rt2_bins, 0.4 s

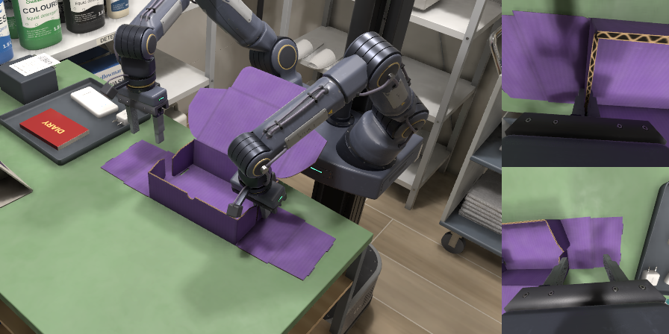R 553 -201 110, -1 10 -100, 8 -99 -10, 66. L 494 107 19, -36 -2 -93, 6 -100 0, 3. Base. Camera 1268 599 881, -64 -44 -63, -62 78 8

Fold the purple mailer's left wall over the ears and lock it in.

0 133 83 79 126 127 126 102 128 128 128 128 128 128 252 128 128 128
